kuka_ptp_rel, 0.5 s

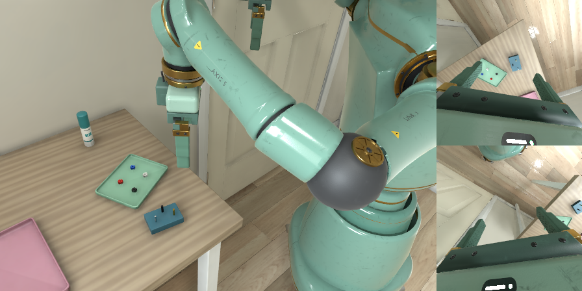R joints 133 16 -87 100 -102 118 -134, 436 -19 1046, 0 0 -100, 0 100 0, 110. L joints 109 50 -72 93 148 -141 102, 552 297 976, 0 -1 -100, -6 100 -1, 110. Torso joints 189. Camera 476 762 1366, 3 -76 -65, -100 -8 4

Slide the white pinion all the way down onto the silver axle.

L: PTP_REL {A1 -4.59, A2 -7.68, A3 2.08, A4 -7.85, A5 -8.33, A6 2.98, A7 -3.86}
L: GRIP(56.9)
